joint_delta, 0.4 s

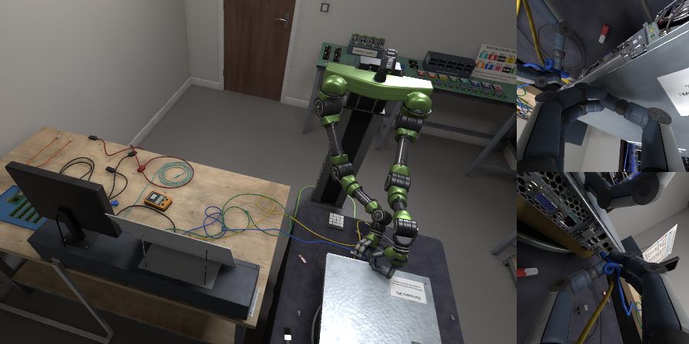R joints -35 42 58 -37 -63 86, 793 57 906, 86 -51 -8, -17 -43 89, 1, tips 0 0 139, 12 16 145, -12 21 147. L joints -5 61 48 -8 -71 -122, 856 113 940, 19 -44 -88, 74 66 -17, 0, tips 0 5 128, 12 -3 126, -12 -4 130. Torso joints 480. Base. Camera 1597 -320 2107, -70 -11 -70, -24 97 8

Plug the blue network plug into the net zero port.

R532414626598593357499t500517488i500479491m500500500 L501497494502506500501t500499500i500500503m500500500 B500500500
